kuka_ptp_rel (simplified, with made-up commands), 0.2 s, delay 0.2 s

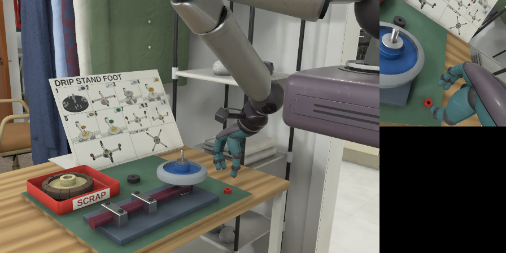R joints -37 82 -41 125 -15 -52 65, 430 -58 81, 0 0 -100, 97 -24 0, 40, tips 16 19 125, 24 74 125, 7 75 125, -10 40 66, -21 39 60. Torso joints 886. Camera -183 664 447, 70 -66 -26, -68 -73 3

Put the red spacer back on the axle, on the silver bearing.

PTP_REL {A1 0.00, A2 0.08, A3 0.03, A4 -0.06, A5 0.06, A6 0.00, A7 0.00}
GRIP(40.5)
